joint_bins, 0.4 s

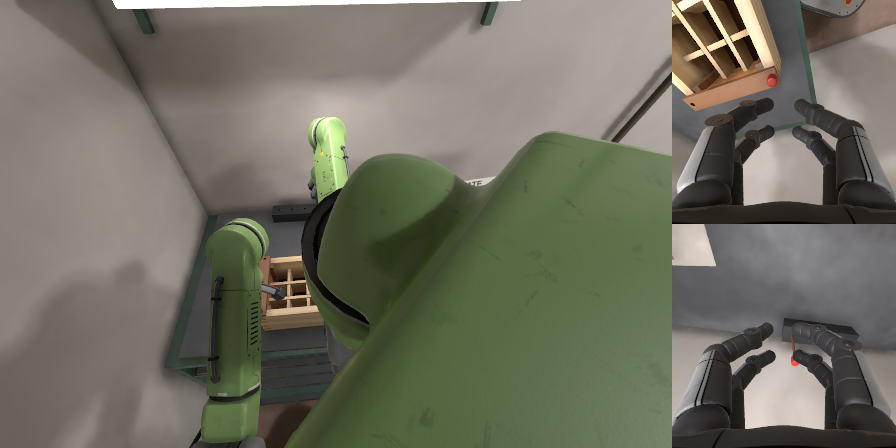R joints 56 6 62 46 132 132 35, 373 -635 197, 10 -14 -99, 77 64 -1, 20, tips 18 -19 146, 18 17 146, -18 18 146, -18 -19 146. L joints -61 13 49 58 99 154 90, 375 -216 213, 24 6 -97, -20 98 1, 22, tips 18 19 146, 18 -20 147, -18 -19 146, -18 18 146. Torso joints 843. Base. Head -64 49. Camera 66 -74 806, 28 -58 -76, -90 -44 0

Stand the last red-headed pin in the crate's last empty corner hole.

121 177 74 120 163 68 168 53 128 128 128 128 128 128 128 128 128 128 128 128 128 127 129 128 128 128 128 45 128 128 128 128 128 128 128 128 128 128 128 128 128 128 128 128 128 128
